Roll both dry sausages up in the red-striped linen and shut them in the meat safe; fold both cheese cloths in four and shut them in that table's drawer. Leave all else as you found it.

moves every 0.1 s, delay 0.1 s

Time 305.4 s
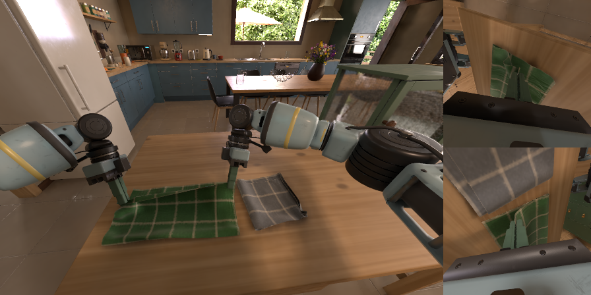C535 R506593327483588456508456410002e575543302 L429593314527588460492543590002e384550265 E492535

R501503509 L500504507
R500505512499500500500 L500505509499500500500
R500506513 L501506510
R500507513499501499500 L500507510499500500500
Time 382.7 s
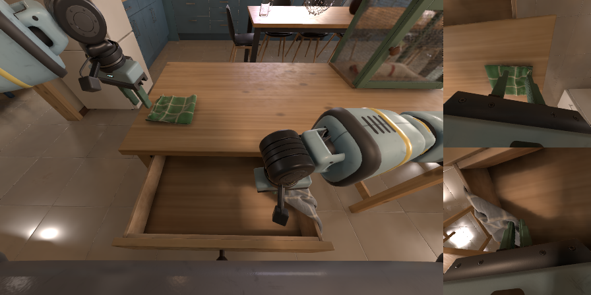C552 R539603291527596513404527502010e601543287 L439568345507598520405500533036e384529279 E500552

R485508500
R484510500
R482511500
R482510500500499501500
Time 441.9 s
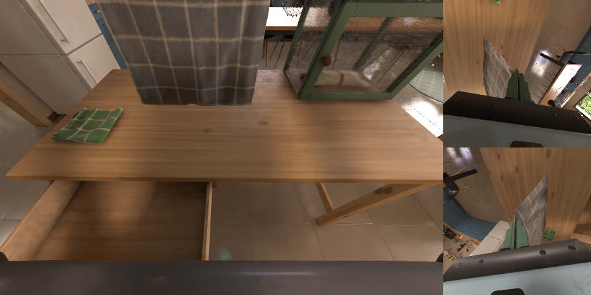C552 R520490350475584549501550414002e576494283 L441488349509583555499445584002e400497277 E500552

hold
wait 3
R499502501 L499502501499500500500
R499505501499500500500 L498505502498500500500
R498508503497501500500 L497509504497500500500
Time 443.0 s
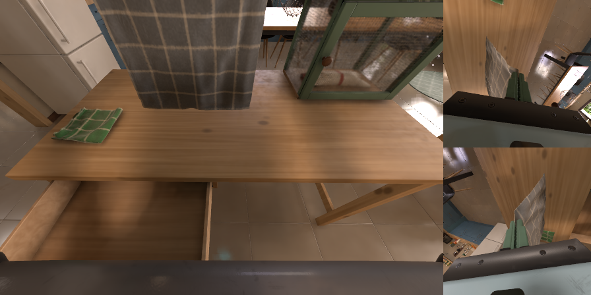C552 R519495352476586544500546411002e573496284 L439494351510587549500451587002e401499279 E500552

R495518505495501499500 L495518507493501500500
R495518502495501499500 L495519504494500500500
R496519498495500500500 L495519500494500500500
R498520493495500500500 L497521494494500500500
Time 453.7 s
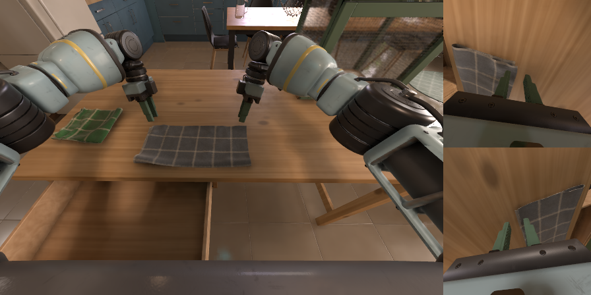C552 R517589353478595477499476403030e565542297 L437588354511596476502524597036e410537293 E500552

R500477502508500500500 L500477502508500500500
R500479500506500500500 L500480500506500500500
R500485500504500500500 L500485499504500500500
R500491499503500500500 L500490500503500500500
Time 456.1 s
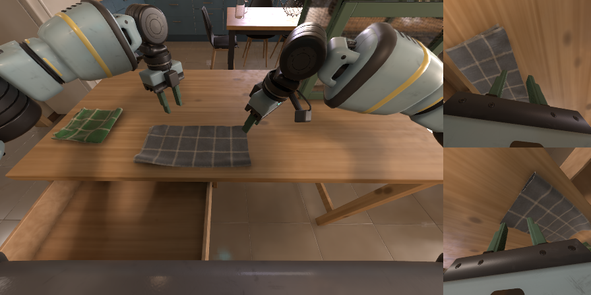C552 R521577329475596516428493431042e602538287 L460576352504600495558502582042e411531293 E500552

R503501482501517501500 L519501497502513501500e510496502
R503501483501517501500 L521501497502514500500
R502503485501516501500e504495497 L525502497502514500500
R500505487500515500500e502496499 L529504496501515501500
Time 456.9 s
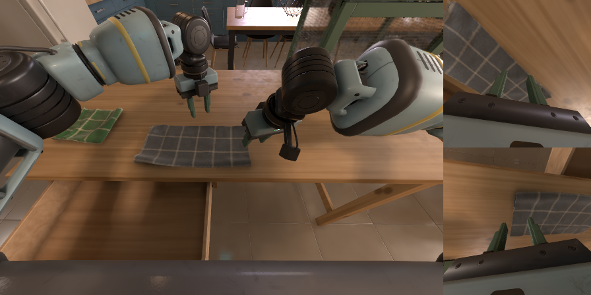C552 R521581317484594529405493469042e605537285 L484580348500600498588501548042e426531297 E500552

R496510494499511500500 L541509493501518502500
R496509494500511500500 L541509493501517501500e537500500
R496509494500511500500 L541509494501517501500
R496509494500511500500 L540508494501517501500
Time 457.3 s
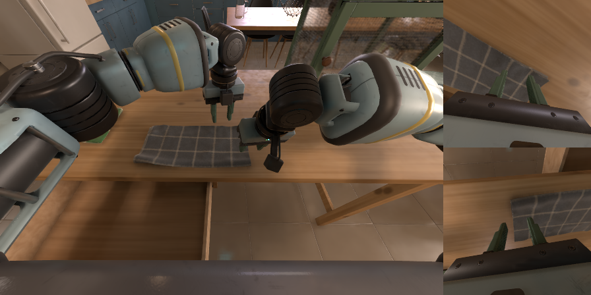C552 R519585315489595531401493485042e602539287 L501584345497600499597503524042e441533297 E500552

R497509494500510500500 L536508494501515501500
R497507495500508500500 L529506496501513501500
R497505497500506500500 L521505497500509501500
R499503498500504500500 L514503498500506501500
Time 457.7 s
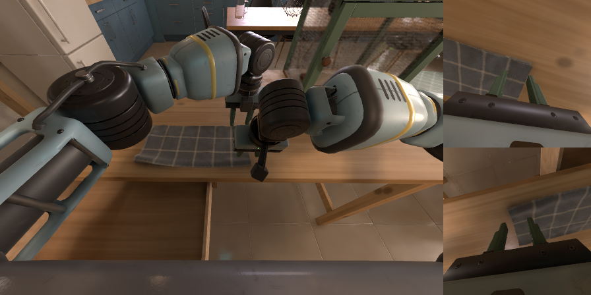C552 R518588313493595532400493499042e599540288 L516587343495600501600505503042e457534295 E500552

L507501499
hold
R499500500
hold
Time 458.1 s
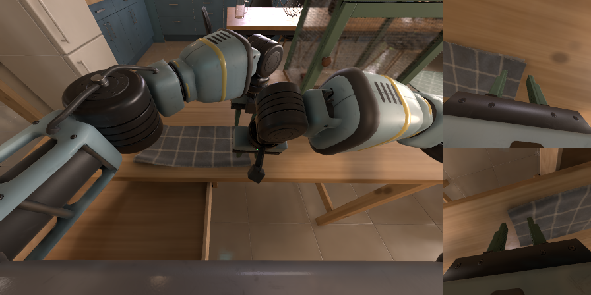C552 R518589312494595532400493501042e598541289 L519588343495600501600505499042e462535293 E500552

L500501500
R500503500 L500503500
R500506501 L500506501
R499510501 L500510502
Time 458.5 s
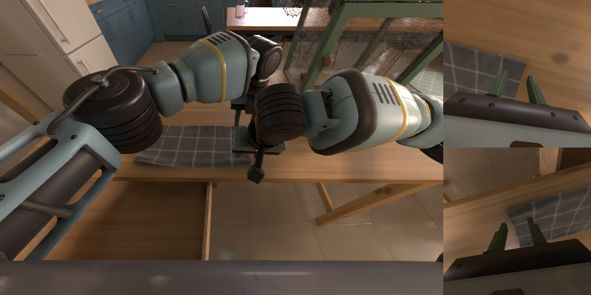C552 R518590312494595532400493501042e598541289 L518588343495600501600505499042e462535293 E500552

R499512502 L500513502501501500500
R499512501 L500513502
R499510501501500500500 L500511501
R499507500e501502500 L500508500
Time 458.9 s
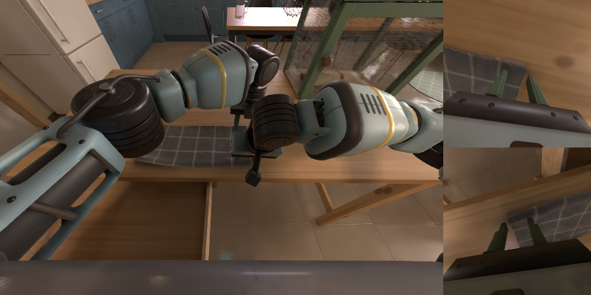C552 R517594313494595532400493501042e598544289 L519593344495600502600505499042e462538293 E500552

R500506500e501500500 L500506500
R500504500 L500504500
L500503500
R500504500 L500502501
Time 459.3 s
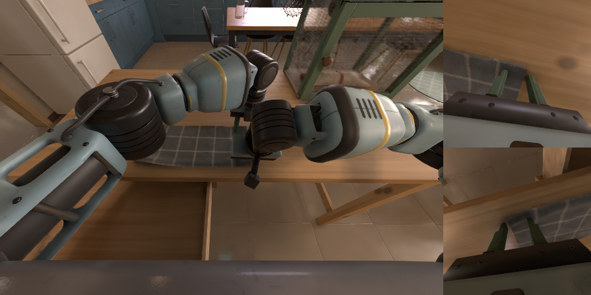C552 R517596313494594533400493501042e597544289 L519595344495600502600505499041e462539294 E500552

hold
hold
R499504501499500501495 L499502501500499500496
R498504501499500501491 L498502501500499500491
L497502501500500500500
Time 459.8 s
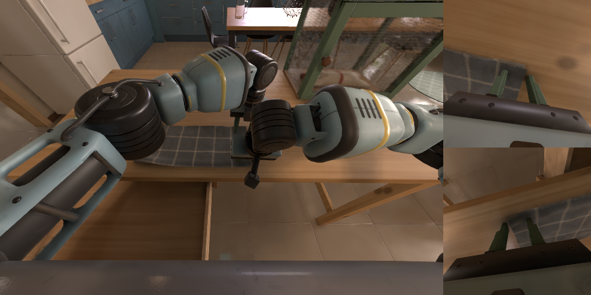C552 R517596313494594533400494501033e597544289 L518595344495600502600505499034e461540294 E500552

R495503500500500501494 L496502501500500500495
R494503500 L496502501
R494503501500500502495 L496502501500500501495
R495503501 L495502501
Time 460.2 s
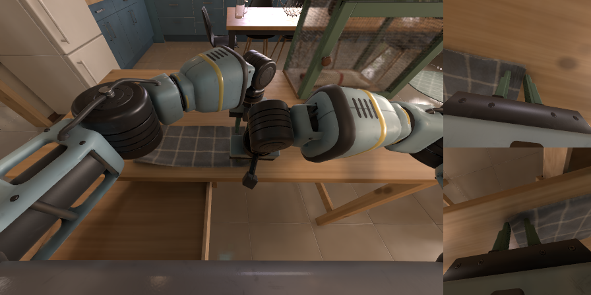C552 R516596313495594533400494501024e596544290 L518596344496600502600504499024e460540294 E500552

R495503501499500502494 L495502501500500501495
R495503501 L495502501
R495503501500500501495 L496502501500500500495
R495503500 L496502501
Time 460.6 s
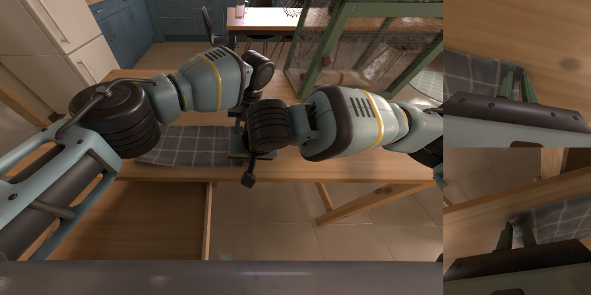C552 R515596313494594532400493501014e595544290 L516596344495600502600505499015e459540294 E500552

R495503500500499501495 L497502500500500500495
L497502500
R497503501500500501495 L497502501500500500495
R497502501
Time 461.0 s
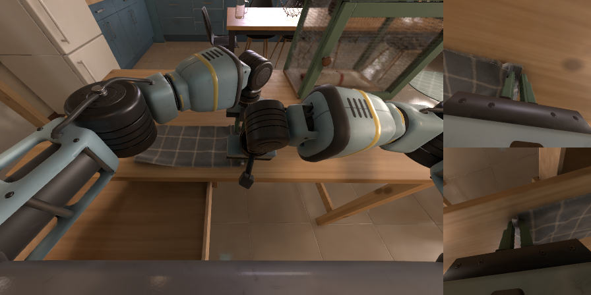C552 R514596313494594533400493501010e595545290 L515595344495600502600505499010e457540295 E500552

R497503500499500500495 L498502501500500500495e499497501
R497503500499500500495 L497503501500500501495
R498502500 L497505500
L498505500499500500500
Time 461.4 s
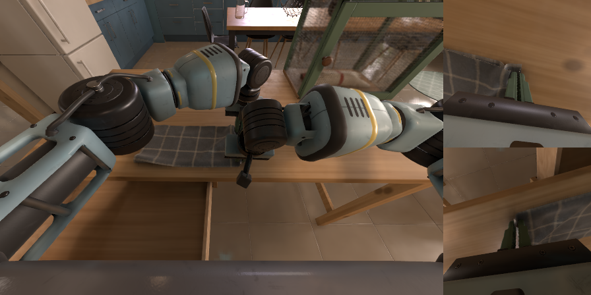C552 R513596313494594533400493501007e594545291 L515595344495600503600505499004e457538295 E500552

R499503500
hold
hold
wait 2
R500499500 L501500500
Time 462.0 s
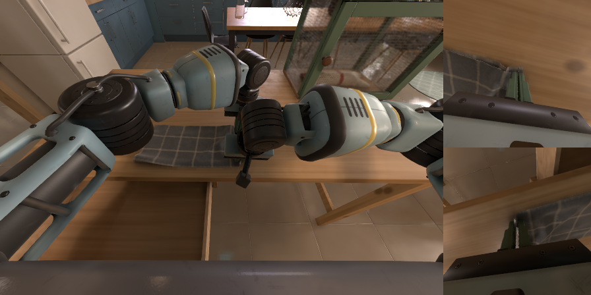C552 R513596313493594533400493501007e593545291 L514595344495600502600505499002e456538295 E500552

R500496500 L501496500500500500507
R499492500 L502495500
R499490500 L502496500500500500509
R499490500 L503498500
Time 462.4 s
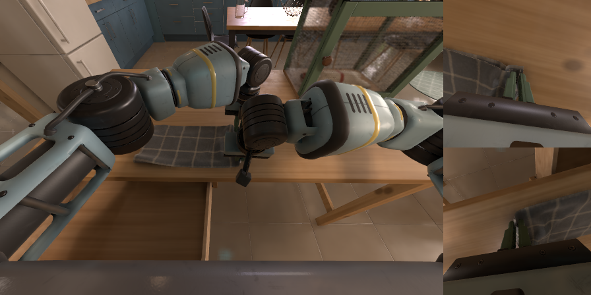C552 R512593313494594532400493501007e593544291 L515594344495600502600505499015e457538295 E500552

R499491501 L503498500500500500508
R498491501 L503498500
R498491500 L503498500500500500509
R499490500e500491500 L503499500
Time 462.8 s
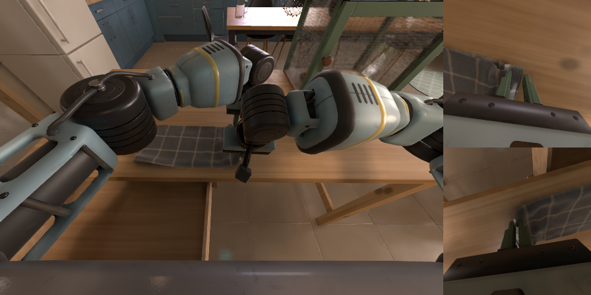C552 R512589313494594532400493501007e593542291 L516593344495600502600505499032e458537294 E500552

R499490501 L503499500500500500508
R499491501 L503499500
R498492500 L502499500
hold
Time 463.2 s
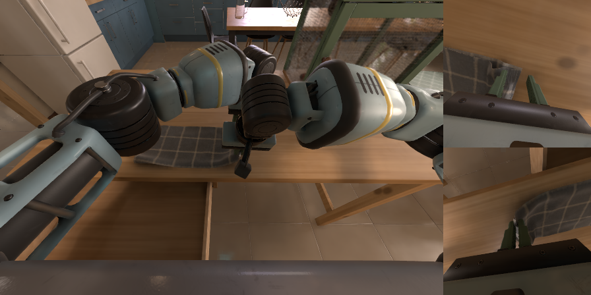C552 R511586314494594532400493501007e592539292 L517593344495600502600505499042e460538294 E500552

R500498500
hold
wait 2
L499500498
L499501496
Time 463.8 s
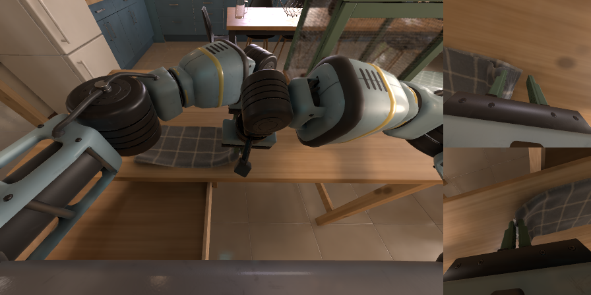C552 R511585314494594532400493501007e592539292 L517593344495600502600505499042e460537294 E500552

L498502495500499501500
L497503494
L497504494500499501500
L498505496
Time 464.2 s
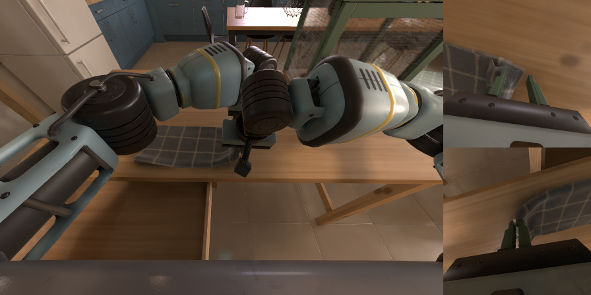C552 R511585314494594532400493501007e592539292 L516593342494600502600506500042e458538295 E500552

L499505498
L500505499
L500505500
hold
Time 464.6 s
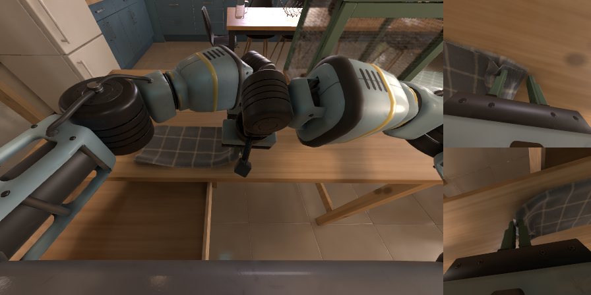C552 R511585314494594532400493501007e592539292 L516595341493600502600507501042e456539295 E500552

L500503500
hold
hold
L499502500500500501496
L498502500500500501491
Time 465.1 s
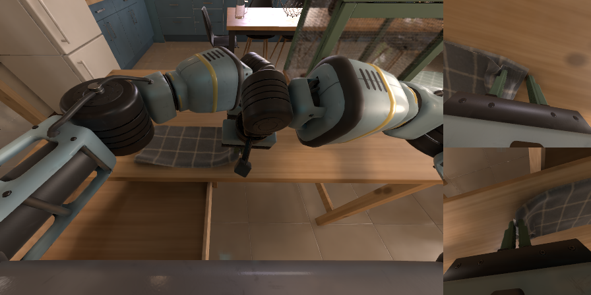C552 R511585314494594532400493501007e592539292 L516596341494600502600506501040e456539295 E500552

L497502500
L497502500500500500495
L496502500
L496502500500500501495
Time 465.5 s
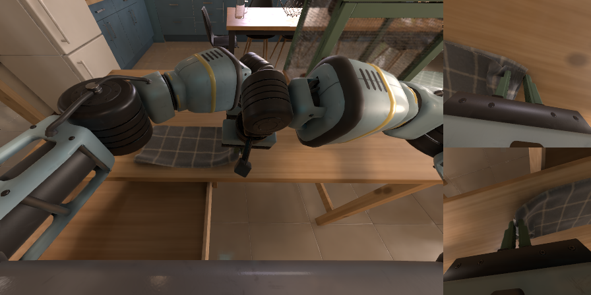C552 R511585314494594532400493501007e592539292 L515596341494600502600506501028e455539295 E500552

L496502500
L495502500500500501495
hold
L495502501500500501495
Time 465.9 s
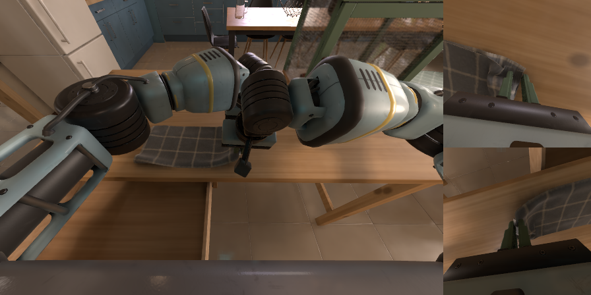C552 R511585314494594532400493501007e592539292 L514596340494600502600506501019e454539296 E500552

hold
L496502501500500501495
L496502501
L496502500500500500496
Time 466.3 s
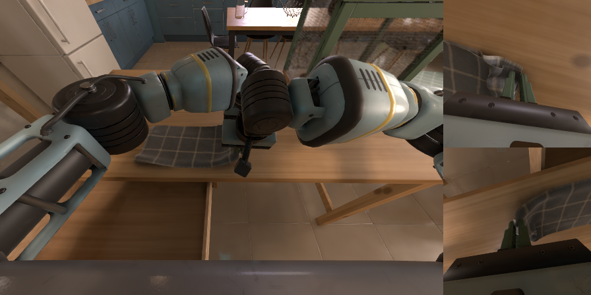C552 R511585314494594532400493501007e592539292 L513596341493600502600507501012e453539296 E500552

L497501500
L497503500
L497503500
L497503500
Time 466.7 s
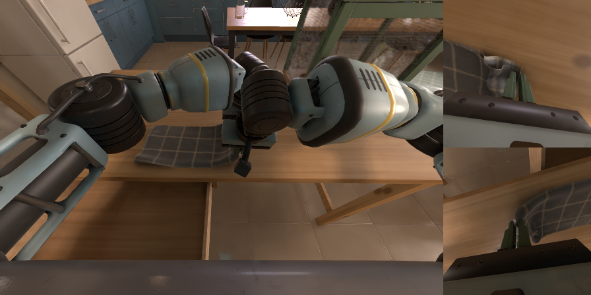C552 R511585314494594532400493501007e592539292 L512595340493600502600507501008e452539296 E500552

hold
hold
L499503501
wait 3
L500501500
L499499500
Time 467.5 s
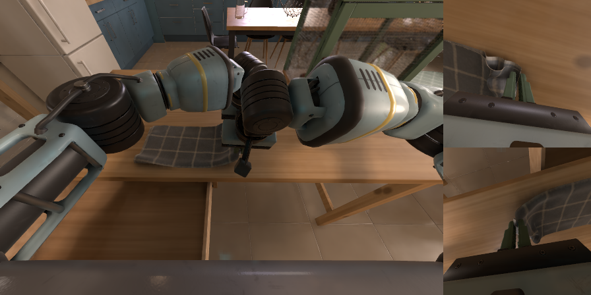C552 R511585314494594532400493501007e592539292 L511595341493600502600507501008e451539296 E500552

L499498500
L500497501
L500494501500500500495
L500492501
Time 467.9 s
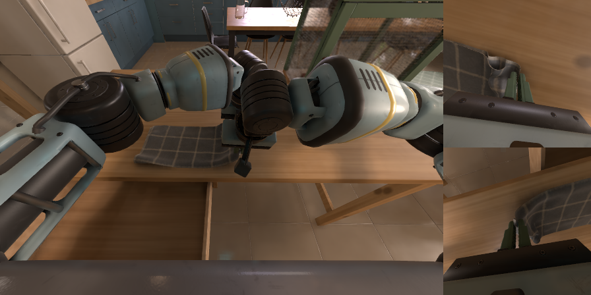C552 R511585314494594532400493501007e592539292 L511594341493600502600507501005e451538296 E500552

L499491502
L499491502
L499491502
L498492501
